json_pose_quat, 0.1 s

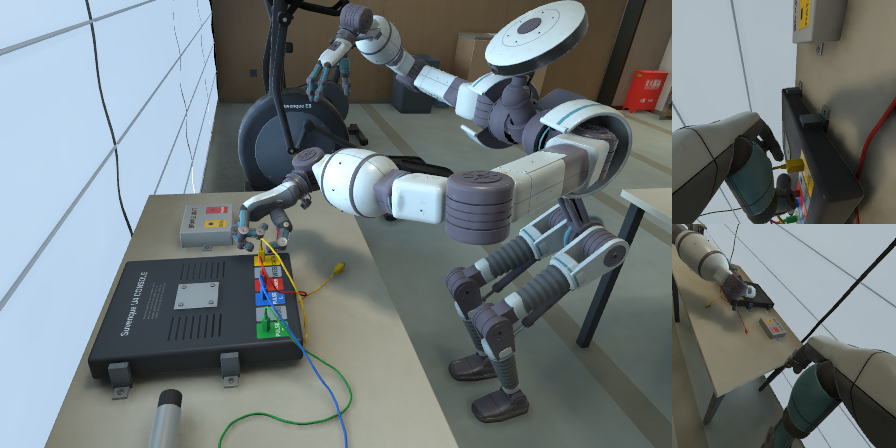R 603 -383 290, 0 0 -100, 87 50 0, 119, tips 21 -14 152, 30 130 154, 6 130 154. L 895 248 97, 13 85 -51, -99 8 -12, 12, tips 24 -36 134, 26 -81 136, 9 -54 92. Base. Camera 947 1107 635, -22 -85 -48, -97 22 5
{"right": {"position": [0.603, -0.383, 0.290], "rotation": [0.001, 0.501, 0.865, 0.000], "gripper": 0.119, "thumb": [0.021, -0.014, 0.152], "index": [0.030, 0.130, 0.154], "middle": [0.006, 0.130, 0.154]}, "left": {"position": [0.895, 0.248, 0.097], "rotation": [0.399, -0.609, 0.618, 0.296], "gripper": 0.012, "thumb": [0.024, -0.036, 0.134], "index": [0.026, -0.081, 0.136], "middle": [0.009, -0.054, 0.092]}, "base": [0.000, 0.000, 0.000]}

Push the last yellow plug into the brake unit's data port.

{"right": {"position": [0.603, -0.382, 0.289], "middle": [0.006, 0.130, 0.155]}, "left": {"position": [0.895, 0.247, 0.097], "gripper": 0.013, "thumb": [0.024, -0.035, 0.134], "index": [0.026, -0.081, 0.135]}}
